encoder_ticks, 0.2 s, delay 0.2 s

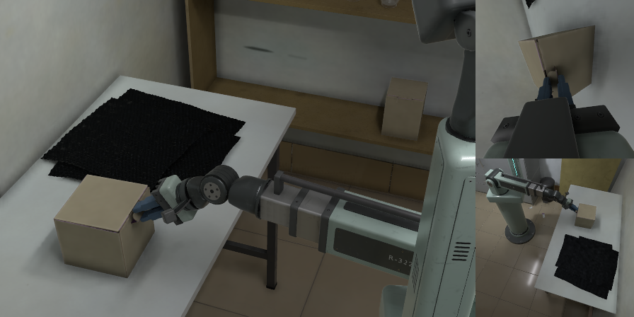R joints -69 91 45 50 14 -35 74, 301 735 890, 17 82 -54, -11 -53 -84, 16. Camera -826 400 1922, 79 9 -61, 9 -100 -2
1263,3080,45,50,2205,1655,2887,16

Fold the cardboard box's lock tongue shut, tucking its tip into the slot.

1263,3078,45,49,2211,1661,2883,13
